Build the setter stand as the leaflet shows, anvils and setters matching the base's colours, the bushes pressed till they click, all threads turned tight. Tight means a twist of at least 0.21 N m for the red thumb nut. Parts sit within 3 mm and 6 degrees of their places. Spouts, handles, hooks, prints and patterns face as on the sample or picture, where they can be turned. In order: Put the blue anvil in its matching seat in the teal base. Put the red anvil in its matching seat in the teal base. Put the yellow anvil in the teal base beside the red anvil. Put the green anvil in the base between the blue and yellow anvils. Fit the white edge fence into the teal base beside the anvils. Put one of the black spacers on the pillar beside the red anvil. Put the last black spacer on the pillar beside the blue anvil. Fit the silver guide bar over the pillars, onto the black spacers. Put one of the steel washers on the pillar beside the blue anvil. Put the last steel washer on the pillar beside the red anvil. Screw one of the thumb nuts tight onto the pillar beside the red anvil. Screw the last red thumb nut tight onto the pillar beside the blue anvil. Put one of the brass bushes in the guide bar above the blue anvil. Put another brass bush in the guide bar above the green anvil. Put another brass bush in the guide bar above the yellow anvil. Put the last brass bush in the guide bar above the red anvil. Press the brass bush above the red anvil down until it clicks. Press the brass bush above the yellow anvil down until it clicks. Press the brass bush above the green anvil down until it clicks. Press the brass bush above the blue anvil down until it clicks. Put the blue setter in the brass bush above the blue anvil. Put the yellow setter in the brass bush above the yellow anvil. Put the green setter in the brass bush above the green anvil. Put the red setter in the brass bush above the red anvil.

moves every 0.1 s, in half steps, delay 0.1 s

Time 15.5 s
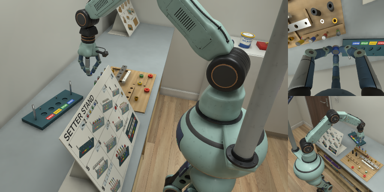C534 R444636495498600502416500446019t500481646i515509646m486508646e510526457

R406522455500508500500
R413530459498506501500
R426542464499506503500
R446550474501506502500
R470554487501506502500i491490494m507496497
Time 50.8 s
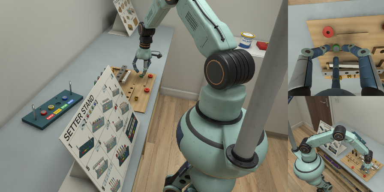C534 R513660553500600500429500430036t500474647i522513646m477513646e537538494

hold
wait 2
R497506499
R497512499
R498516501
R500516500
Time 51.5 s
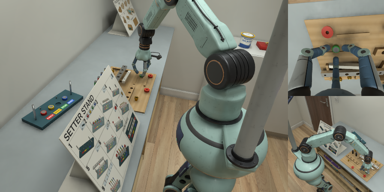C534 R512662553500600500429500430036t500474647i522513646m477513646e537539494

R500514500
R500512500
R500508500
R500504500
hold
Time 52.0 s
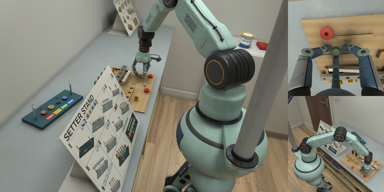C534 R512665553500600500429500430036t500474647i522513646m477513646e536542495

hold
Rt500505500i497498500m504498500
hold
Rt500505500i496498500m504498500
Rt500505500i496498500m504498500
Rt500505500i496498500m504498500
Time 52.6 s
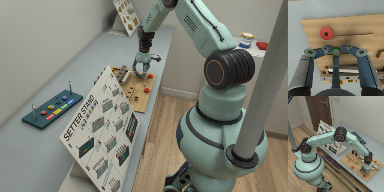C534 R512666553500600500429500430028t500479647i520511646m481511646e536542495

Rt500505500i496498500m504498500
Rt500501500i496497500m504498500
Rt500503499i498498499m503498499
Rt500506497i494496496m507496496
Rt500510495i490494494m510494494
R500498500i489494494m510494494
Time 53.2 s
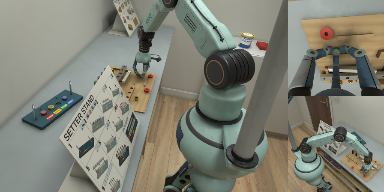C534 R512666553500600500429500430020t500483647i517510647m484509647e536542495

R500488500
R499476498500502500500t500508496
R497462497
R490452493
R482442484500502500500
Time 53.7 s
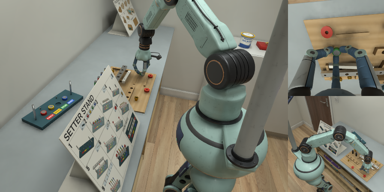C534 R512661553500600500428500430019t500484646i516510646m485509646e537538494

R470438474
R453438460500502500500
R439444449
R432452443500502500500
R428462439
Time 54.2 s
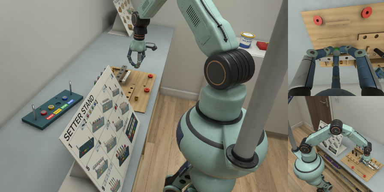C534 R501644544500600501427500432019t500484646i516510646m485509646e534527484

R424470436497502499500
R424476436
R423480434500502500500
R423484434
R421488435498502501500
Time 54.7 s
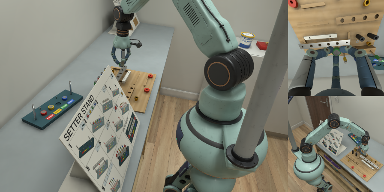C534 R481636526500600501426501433019t500484646i516510646m485509646e525521472

R421490435498502501500
R421494435500502500500
R420496433
R420498433498502501500
R423500434i490493495m510496496
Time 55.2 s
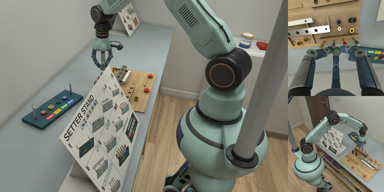C534 R461634509500600501425501434019t500484646i516510646m485509646e515523462

R421504433501502502500
R420506433501502502500
R420512433500502500500
R421518435500502500500
R424526436
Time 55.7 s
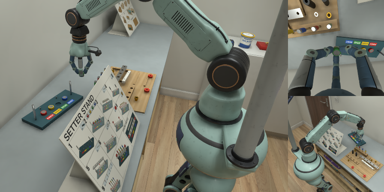C534 R437635489500600501423501436019t500484646i516510646m485509646e504530454

R428534441499502503500
R436544448
R447552456498502501500
R463556469500502500500
R477556480501502502500
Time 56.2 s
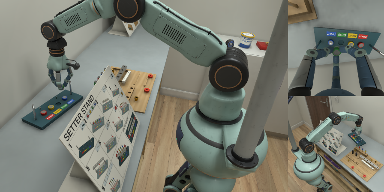C534 R418646473500600500422500437019t500484646i516509646m485509646e493546447

R487548491
R495540498498502501500
R498530501
R500522500
R500514500501500502500
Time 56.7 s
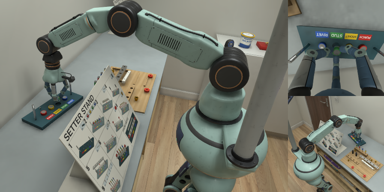C534 R415659470500600499421500439019t500484646i517509646m485509646e489557447

R500508500t500507497i488495494m510494494
R500504500
R500504500
hold
hold
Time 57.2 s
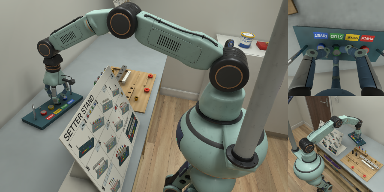C534 R415661470500600500421500439019t500484646i516510646m485509646e489558447

hold
R503502501
R503506501502500499500
R503508501
R503510501i489494495m511496495
R501508502
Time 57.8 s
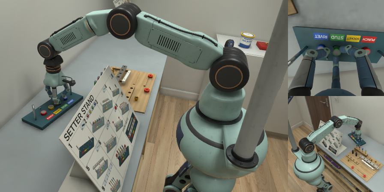C534 R415662470500600501421500439019t500484646i516510646m485509646e488558447

R500506500
R500506500
R500504500
R500502500
hold
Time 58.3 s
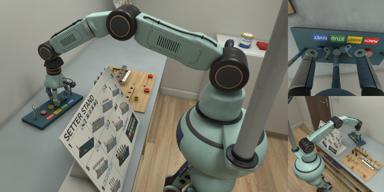C534 R415664471500600501421500439019t500484646i516510646m485509646e488560447

hold
Rt500503499i494497498m505497498
Rt500499500i499500500m501500500
Rt500498500i502501500m498501500
Rt500496500i504502500m497502500
Rt500496500i504502500m496502500
Rt500495500m497502500
Ri501501500
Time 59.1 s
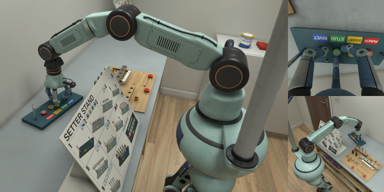C534 R415664471500600501421500439028t500479646i520512646m481511646e488560447

Rt500497500
Rm499500500
R500498500
R500492500
R500482500i501500500
R501470502500502500500
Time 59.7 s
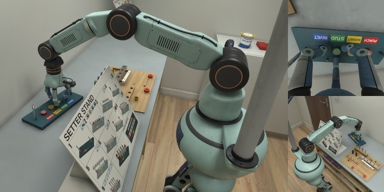C534 R415664471500600501421500439032t500476646i521512646m479512646e488559447

R503458503500506500500
R508446507499510498500
R517438517497516499500
R530434532497518499500
R546436547499518498500
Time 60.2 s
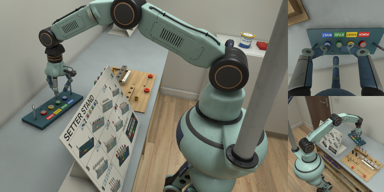C534 R418649473500600500415500447033t500476646i521512646m479512646e491550448

R558446559499518498500
R565460565497518499500
R570472569497518497500
R571480573497520497500
R571488573497520499500
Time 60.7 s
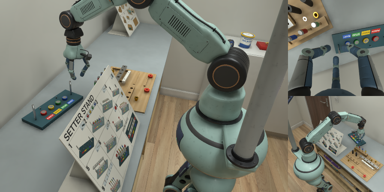C534 R435637491501600497407500462033t500476646i521512646m479512646e502535455

R573492572499518498500
R573496572499518498500
R571500573497518499500
R571502573497518499500
R573506572499518498500
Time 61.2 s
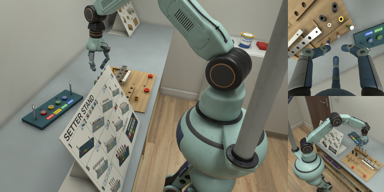C534 R455636511500600495402499480033t500476646i521512646m479512646e512529466

R571508573499518498500
R571512573497518499500
R571518573497518499500
R570522571497518499500
R565528565497518499500
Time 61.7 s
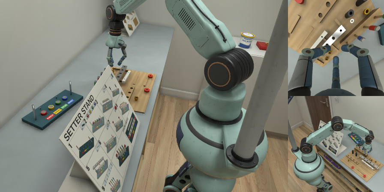C534 R475639531500600492400500497033t500476646i521512646m479512646e521531477

R558536559500518500500
R548542551500520500500
R535546537498520501500
R522546523498516501500
R512542512499512498500
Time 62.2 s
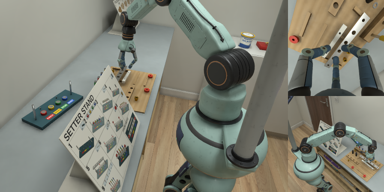C534 R489650545498599490401500515033t500476646i521512646m479512646e527539488

R504534505500508500500
R500526500
R502518499
R500512500
R500508500
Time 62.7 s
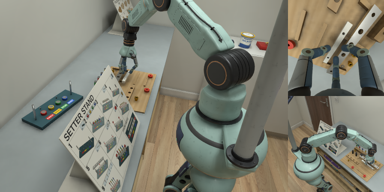C534 R490658546498599490402500520033t500476646i521512646m479512646e527544491

hold
R500502500
hold
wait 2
R500506500
R500510500
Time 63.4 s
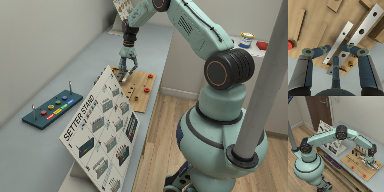C534 R490659546497599490402499520033t500476646i521512646m479512646e527545491

R500512500
R500512500502500499500
R499512498
R499512498
R502510499
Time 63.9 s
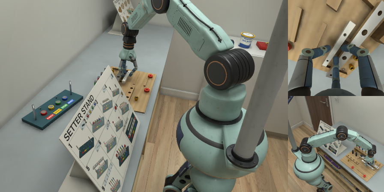C534 R490662546498600491402500520033t500476646i521512646m479512646e526547492

R502508499
R504506498
R504506498
R504506498
hold
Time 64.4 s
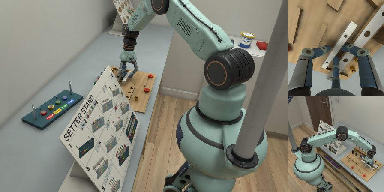C534 R490664546498600491402500520033t500476646i521512646m479512646e526548492

R502502499
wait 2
Rt500504500i496498500m503498500
hold
Rt500504500i496498500m504498500
Rt500504500i496497500m504498500
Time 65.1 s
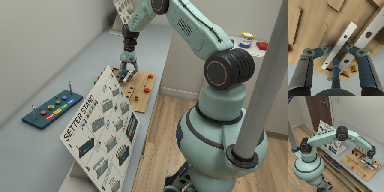C534 R491665545498600491402500520028t500479646i519511647m481511646e527548492

Rt500504500i496497500m504498500
Rt500499500i496497500m499500500
Ri495497500m499500500
Ri494496500
Ri494496499
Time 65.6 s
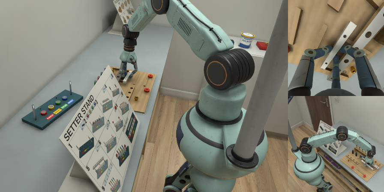C534 R491665545498600491402500520023t500479647i515509647m483510647e527548492

Rt500504499i497497498m503498499
Rt500508497i494496495m508496496
Rt500509496i494495495m508495496
R500498500t500508497
R500490500i494494496m504496498
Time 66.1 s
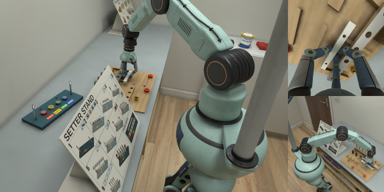C534 R491665545498600491402500520016t500480646i510508646m487509645e527548492

R500476500
R500462500
R497450497499502498500
R489440490501504497500i497495498
R478432481502504499500
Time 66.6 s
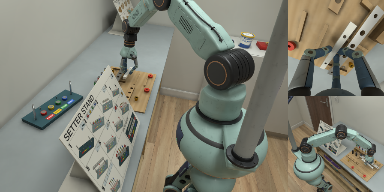C534 R491657545498600491402500520014t500480647i508508645m489508644e527543490

R463434469502504499500
R448440454501506497500
R434450444501506497500
R427462439501504497500
R424474436501504497500
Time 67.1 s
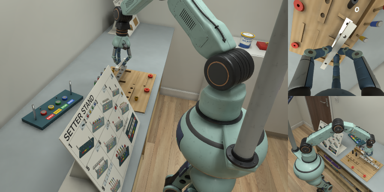C534 R479640535499600493403501525014t500480646i508508645m489508644e524532480

R424482436502504499500i497494497m502497499
R423488434500506500500
R423490434500506500500
R423494434501504497500
R420498433501504497500
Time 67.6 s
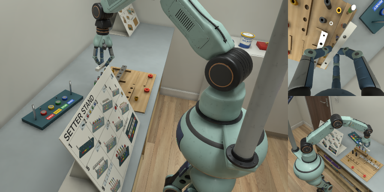C534 R458635517500600494405502530014t500480647i508508645m489508644e514530470

R420502433502506499500
R421504435502506499500
R423506434502504499500
R422508432500504500500i498493498m502496499
R422512432500506500500
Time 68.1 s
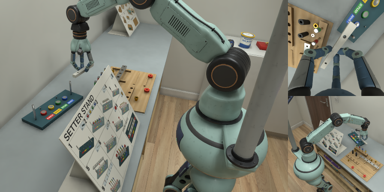C534 R436635498502600496406504534014t500480647i508508645m489508644e503538460

R421516435502506499500
R422520437502504499500i495495497m502497498
R425526438502504499500
R434532443502504499500
R441536454502506499500
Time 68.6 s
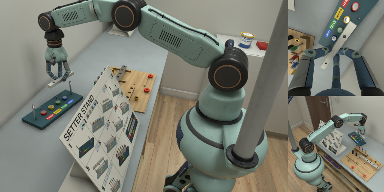C534 R414640480504600497408505539013t500480647i508508645m490508644e491556452

R456536467
R481526482500502500500e491594491
Re499530498
R498498501
hold
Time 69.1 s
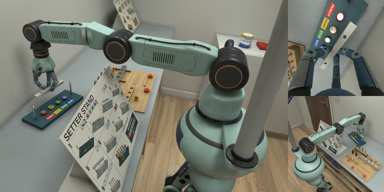C534 R406647472505600497409505542013t500480647i508508645m490508644e486582448

hold
R499506498501500502500e498486501
R497514497e501476497
R497520495500500504500i497494497e499462498
R490520493501500506500e502460495
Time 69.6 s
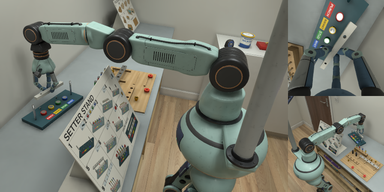C534 R406649472504600498409505542013t500480647i507508645m490508644e486580447

R493530490501500506500e500474496
R491524491502500508500
R495524494
R497520497
R497518499
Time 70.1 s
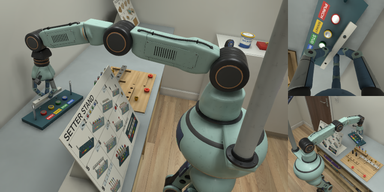C534 R403656470498600498409499542013t500480647i507508645m490508644e486574446

R500512500
R500506500
hold
hold
hold
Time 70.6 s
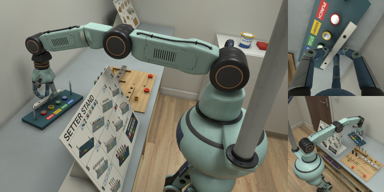C534 R403659469498600498409499542013t500480647i507508645m490508644e485576446

R500506500
R502510499i498493498m502497499
R502512499
R500510500
R500508500502500499500i496495497
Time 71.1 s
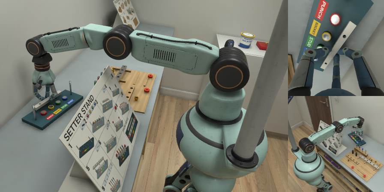C534 R403661469498600498409499542013t500480647i508507645m490508644e485577446

R500506500
R500506500
R500506500
hold
hold
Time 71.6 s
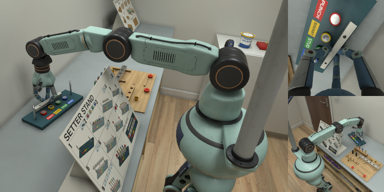C534 R403663469499600499409499542013t500480647i508508645m490508644e485579446

hold
R500504500
R501506502
R500506500
R500504500
hold
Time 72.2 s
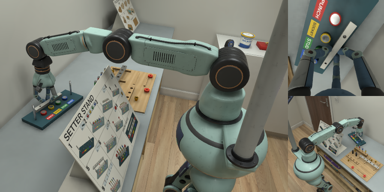C534 R403664469499600499409499542013t500480647i507508645m490508644e485580446

hold
R500500500
hold
Rt500505498i498495498m502498499
Rt500502499i499498499m501499499
Rt500499500i501501500m499501500
Rt500497500i503502500m497502500
Rt500495500i505502500m495502500
Rt500494500i513505501m491503502
Rt500498500i511503501m492503502
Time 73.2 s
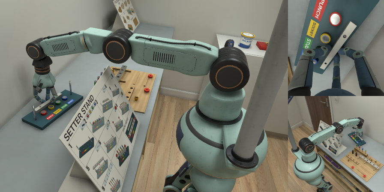C534 R403664469499600499409499542018t500477647i509509645m488509644e485581446

Ri508502501m494502502
hold
Ri502500501m498501501
R500498500
R500488500
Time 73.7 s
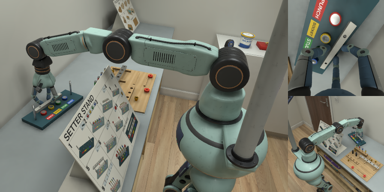C534 R403664469499600499409499542034t500474647i521513646m479512647e485581446

R500474500m499500500
R503462501500496500500
R508452503500492500500
R522440510500488500500
R539436517500484500500
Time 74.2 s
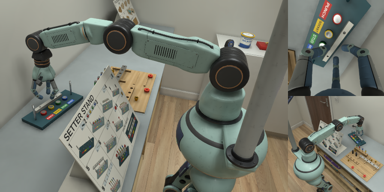C534 R404654470498600499407499538035t500474647i522513647m478512647e486572446

R558440526499482498500
R574446536499482498500
R585456544500484500500
R590466546499484498500
R591474544499484498500
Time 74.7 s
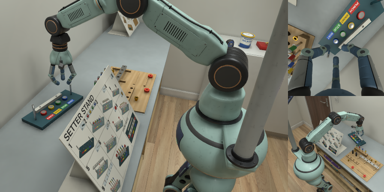C534 R423640480498600499403498522035t500474647i522513647m478512647e496542450

R593478543501482497500
R597484539501482497500
R601490532499484498500
R600498522499484498500
R599506514501482497500
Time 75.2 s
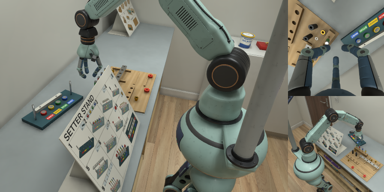C534 R450635490498600499400498506035t500474647i522513647m478512647e510523454

R590518500501482497500
R582528491501484497500
R562538487500484500500
R541544488500484500500
R524546491501486497500
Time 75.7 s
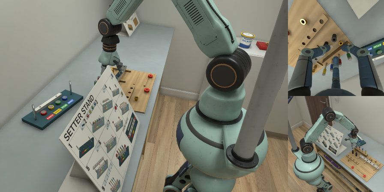C534 R471643489499600500401499489035t500474647i522513647m478512647e519515455

R511538495501490497500
R503530497500496500500
R500524500
R498514501
R498508501
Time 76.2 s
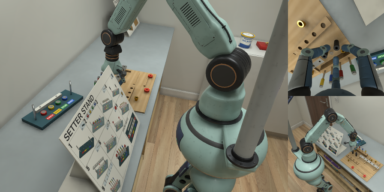C534 R474651488500600500401500483035t500474647i522513647m478512647e516519457

R500506500
R500504500
hold
hold
hold
R500508500t500503499i496498499m503498499
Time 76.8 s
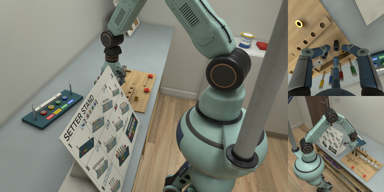C534 R474653488500600500401500484035t500474647i522513647m478512647e516520458

R499516498t500506498i492496497m508496497
R499522498t500502499i497499499m503499499
R500524500t500499501i502501501m498501501
R500522500
R500516500
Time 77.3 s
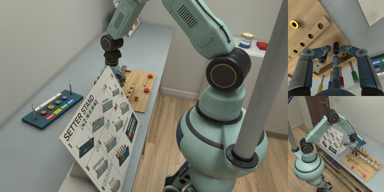C534 R474658488500600500401500484029t500477646i519511646m481511646e514522459

R500508500
R500504500
hold
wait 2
Rt500506500i495497500m504498500
hold
